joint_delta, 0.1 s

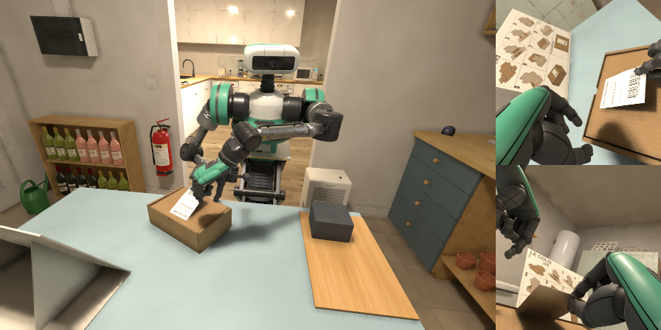R joints 4 34 -42 125 -85 -83 98, 464 -222 926, 85 -41 -33, 19 -35 92, 0, tips 16 40 124, 17 50 125, 6 45 63, -10 43 56, -22 42 51. L joints 100 4 -88 56 106 -59 -27, 579 -140 967, 0 0 -100, -24 97 0, 15, tips 15 -25 124, 15 -68 125, 7 -43 74, -10 -40 66, -22 -39 60. Torso joints 220. Base. Camera 1120 15 1341, -90 -7 -43, -10 99 4

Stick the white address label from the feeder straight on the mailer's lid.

R491501491490486496512500t498510496i502486494m500500500r500500500l501499501 L500500500500500500500501t500500500i500500500m500500500r500500500l500500500 B500500500
